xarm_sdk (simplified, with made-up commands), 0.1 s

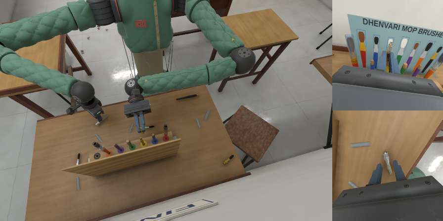R 608 -389 55, 8 -11 -99, -81 -59 0, 32. L 784 -168 185, 100 -3 -5, -3 -100 -7, 8. Base. Camera 1032 -122 807, -44 11 -89, 25 97 0
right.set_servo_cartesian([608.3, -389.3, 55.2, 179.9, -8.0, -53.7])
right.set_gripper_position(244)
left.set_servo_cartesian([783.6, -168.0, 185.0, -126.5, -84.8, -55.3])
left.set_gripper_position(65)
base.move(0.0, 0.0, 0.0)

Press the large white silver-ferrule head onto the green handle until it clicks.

right.set_servo_cartesian([608.6, -389.0, 55.4, 179.9, -8.0, -53.7])
left.set_servo_cartesian([797.0, -180.9, 186.4, -29.3, -88.6, -150.7])
left.set_gripper_position(0)
